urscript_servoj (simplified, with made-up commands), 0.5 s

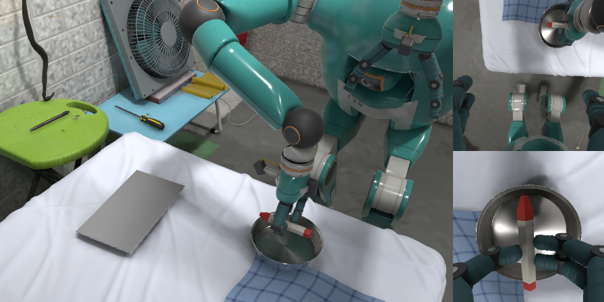R joints 128 49 -96 97 -89 70 76, 546 -51 68, 0 1 -100, -100 0 0, 11, tips 0 -15 129, 12 13 130, -12 13 130. L joints 151 60 -72 114 -62 99 0, 435 62 352, 0 0 -100, 0 -100 0, 126, tips 0 75 145, 12 -74 147, -12 -74 147. Torso joints 149. Camera 1195 126 718, -73 -36 -59, -48 87 6
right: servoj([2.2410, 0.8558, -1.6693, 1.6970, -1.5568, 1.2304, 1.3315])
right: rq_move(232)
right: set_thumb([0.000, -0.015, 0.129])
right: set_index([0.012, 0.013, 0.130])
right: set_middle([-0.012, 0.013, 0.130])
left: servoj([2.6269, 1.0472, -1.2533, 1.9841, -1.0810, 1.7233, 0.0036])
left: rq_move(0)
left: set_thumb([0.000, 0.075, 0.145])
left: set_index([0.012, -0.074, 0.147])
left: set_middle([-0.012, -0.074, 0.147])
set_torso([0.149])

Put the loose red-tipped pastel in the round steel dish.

right: servoj([2.2278, 0.8340, -1.6707, 1.6873, -1.5687, 1.2217, 1.3437])
right: rq_move(255)
right: set_thumb([0.000, -0.012, 0.128])
right: set_index([0.012, 0.010, 0.129])
right: set_middle([-0.012, 0.011, 0.129])
